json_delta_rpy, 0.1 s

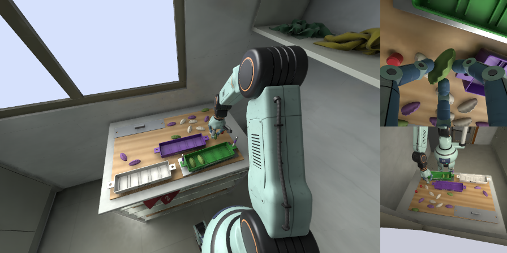R 471 -119 898, 1 3 -100, 21 98 3, 27, tips 0 -24 146, 18 11 145, -17 10 146. Base. Camera 44 185 1552, 62 -21 -76, -32 -95 0

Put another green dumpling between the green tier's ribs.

{"arm": {"position": {"x": -17.8, "y": 13.0, "z": 4.4}, "rotation": {"roll": 0.5, "pitch": -0.5, "yaw": 2.1}, "grip": 0.08, "index": {"index_x": 0.2, "index_y": -1.4, "index_z": 0.0}, "middle": {"middle_x": -1.3, "middle_y": -0.2, "middle_z": 0.3}}}
